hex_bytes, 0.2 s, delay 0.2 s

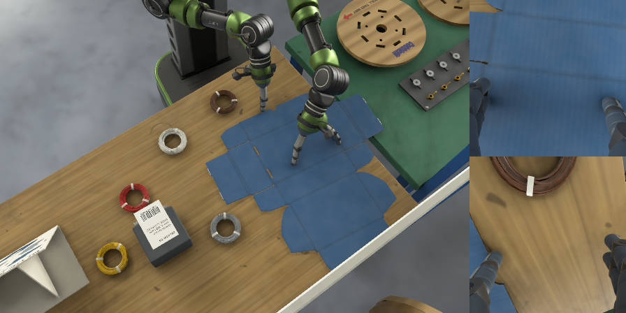R 70 1191 769, -6 99 10, -31 -11 95, 121, tips 0 -65 149, 12 74 147, -12 74 147. L 244 1199 560, 21 91 -34, -88 3 -48, 126, tips 0 75 146, 12 -74 147, -12 -76 146. Base. Camera 1217, 0 91 41, 100 0 0

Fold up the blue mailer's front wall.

7FA7D77708008008000008007CE7E58008008008008008008008008008008008000F880080080080080080080080D801800800800
